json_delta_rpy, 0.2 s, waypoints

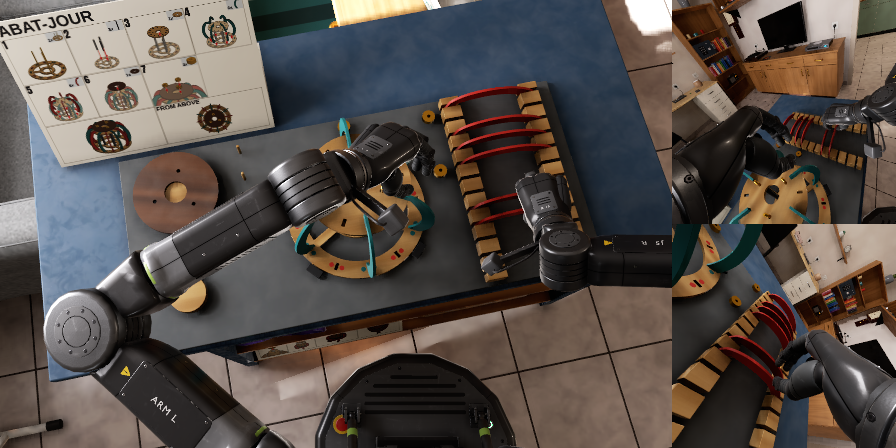R 468 -144 101, 20 -29 -94, 96 24 13, 15, tips 15 32 125, 24 61 126, 6 62 125, -10 40 66, -21 39 59. L 438 88 323, -5 -38 -92, -83 53 -17, 20, tips 15 -29 124, 23 -64 126, 6 -64 125, -10 -40 66, -21 -39 60. Base. Camera 138 191 1165, 27 1 -96, 0 -100 -1

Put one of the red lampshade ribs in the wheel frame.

{"right": {"position": {"x": -0.2, "y": -0.7, "z": -5.1}, "rotation": {"roll": -0.1, "pitch": 0.2, "yaw": 0.0}, "thumb": {"thumb_x": 0.0, "thumb_y": -0.4, "thumb_z": 0.0}, "middle": {"middle_x": 0.0, "middle_y": -0.4, "middle_z": 0.0}, "ring": {"ring_x": 0.0, "ring_y": 0.0, "ring_z": -0.4}, "little": {"little_x": 0.3, "little_y": 0.1, "little_z": 0.1}}, "left": {"position": {"x": 18.3, "y": -21.3, "z": 20.3}, "rotation": {"roll": -3.7, "pitch": 4.0, "yaw": 14.9}, "thumb": {"thumb_x": 0.1, "thumb_y": 0.1, "thumb_z": 0.0}, "index": {"index_x": 0.0, "index_y": 0.4, "index_z": 0.0}, "middle": {"middle_x": 0.0, "middle_y": 0.4, "middle_z": 0.0}, "ring": {"ring_x": 0.0, "ring_y": 0.0, "ring_z": 0.1}, "little": {"little_x": 0.2, "little_y": 0.3, "little_z": -0.3}}, "base": {"forward": 0.1, "left": 0.0, "turn_left": 0.0}}
